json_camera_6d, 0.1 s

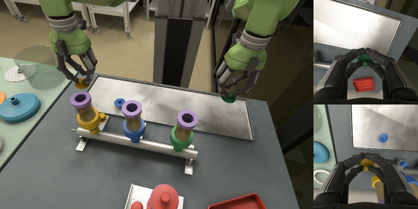R -227 -88 516, -5 65 76, 99 11 -3, 0, tips 19 -7 146, 18 5 146, -18 13 146, -18 -13 146. L 221 -46 511, -3 65 76, 100 2 3, 0, tips 19 4 146, 18 -8 146, -18 -14 146, -18 12 147. Base. Camera 518, 4 -65 -76
{"right": {"position": [-0.227, -0.088, 0.516], "rotation": [0.098, -0.750, 0.654, 0.994, 0.108, -0.026], "gripper": 0.000, "thumb": [0.019, -0.007, 0.146], "index": [0.018, 0.005, 0.146], "middle": [-0.018, 0.013, 0.146], "ring": [-0.018, -0.013, 0.146]}, "left": {"position": [0.221, -0.046, 0.511], "rotation": [-0.005, -0.760, 0.650, 1.000, 0.016, 0.026], "gripper": 0.000, "thumb": [0.019, 0.004, 0.146], "index": [0.018, -0.008, 0.146], "middle": [-0.018, -0.014, 0.146], "ring": [-0.018, 0.012, 0.147]}, "base": [0.000, 0.000, 0.000]}

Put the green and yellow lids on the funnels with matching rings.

{"right": {"position": [-0.213, -0.093, 0.462], "rotation": [0.098, -0.751, 0.653, 0.994, 0.105, -0.028], "gripper": 0.000, "thumb": [0.019, -0.003, 0.145], "index": [0.018, 0.000, 0.144], "middle": [-0.018, 0.008, 0.144], "ring": [-0.018, -0.007, 0.144]}, "left": {"position": [0.178, -0.044, 0.457], "rotation": [-0.005, -0.757, 0.653, 0.999, 0.020, 0.031], "gripper": 0.000, "thumb": [0.019, 0.001, 0.145], "index": [0.018, -0.004, 0.144], "middle": [-0.018, -0.008, 0.144], "ring": [-0.018, 0.007, 0.144]}, "base": [0.000, 0.000, 0.000]}
